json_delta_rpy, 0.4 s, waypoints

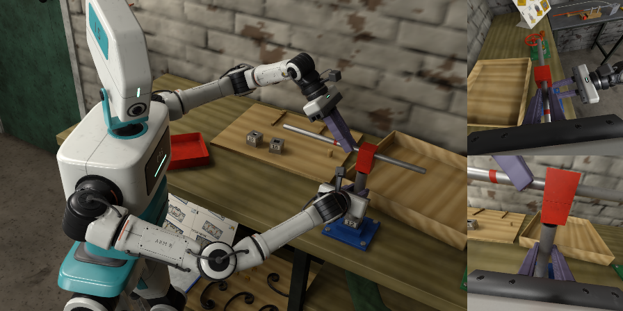R 687 154 153, 39 84 -38, 91 -42 0, 31. L 641 176 288, 61 -25 -75, -39 -92 -1, 16. Base. Camera 503 -999 1025, -13 82 -56, 99 17 2

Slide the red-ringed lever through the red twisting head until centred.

{"right": {"position": {"x": -0.2, "y": 0.2, "z": 0.0}, "rotation": {"roll": 0.0, "pitch": -0.1, "yaw": 0.0}, "grip": 0.00}, "left": {"position": {"x": 8.7, "y": -3.6, "z": 1.0}, "rotation": {"roll": 0.0, "pitch": -0.2, "yaw": 0.1}, "grip": 0.00}}
